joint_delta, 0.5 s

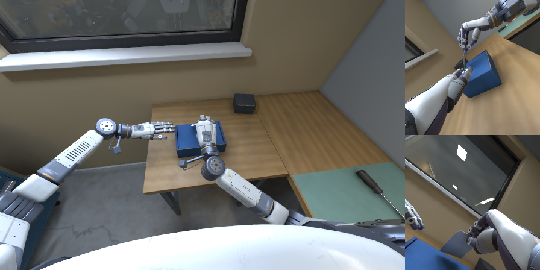R joints 8 16 -46 113 -68 -48 75, 552 -46 1032, 87 3 -50, 50 2 87, 0, tips 15 40 124, 22 50 126, 4 53 126, -13 49 120, -27 49 109. L joints 38 45 -48 85 106 -53 -66, 553 157 930, 9 -33 -94, -25 90 -34, 29, tips 55 -104 74, 27 -143 96, 4 -153 102, -17 -145 97, -39 -121 88. Torso joints 797. Base. Head -7 52. Camera 124 -9 1501, 61 -7 -79, -12 -99 0

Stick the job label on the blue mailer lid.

R486498501493520498491500t501510496i499492497m500496498l500501500 L559426471435470450494501i500500500m500500500r500500500l500498497 B500500500
